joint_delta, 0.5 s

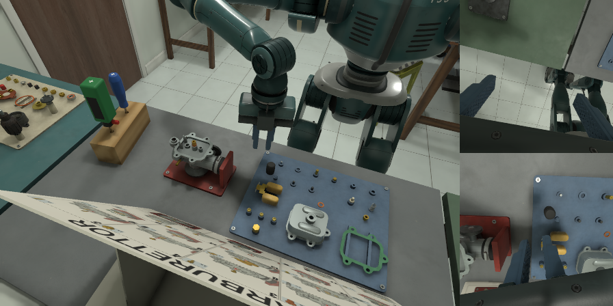R joints 105 51 -109 114 -84 80 47, 418 -210 118, 1 0 -100, -24 97 0, 18. L joints 141 77 -109 114 -66 113 -140, 331 366 308, 0 0 -100, 0 -100 0, 110. Torso joints 356. Base. Camera 861 -113 563, -63 -25 -73, -37 93 0

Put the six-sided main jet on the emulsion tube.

R463361516518483466151500 L500501500501499499500500 T501 B500500500
